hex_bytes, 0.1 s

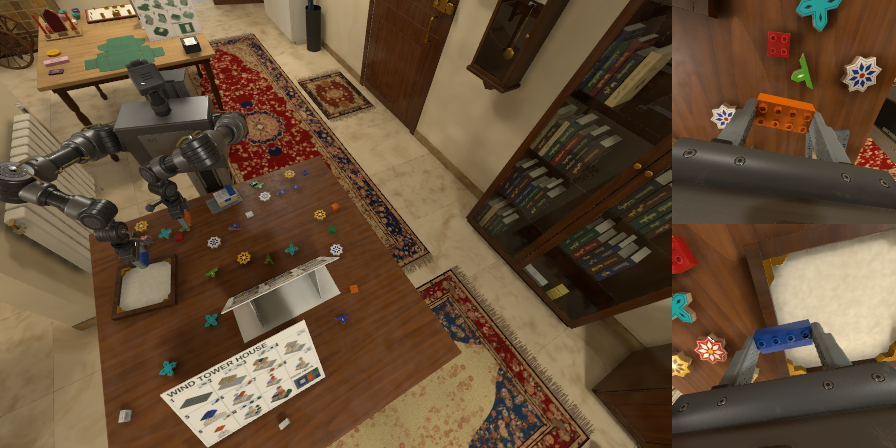R -742 1071 515, 0 100 0, 33 0 -95, 62. L -619 1047 704, 0 100 1, -32 -1 95, 62. Base. Camera 1156, 4 83 55, 100 -5 0

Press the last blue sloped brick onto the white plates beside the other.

80080080080080080085B80080080080080080085A68E800803
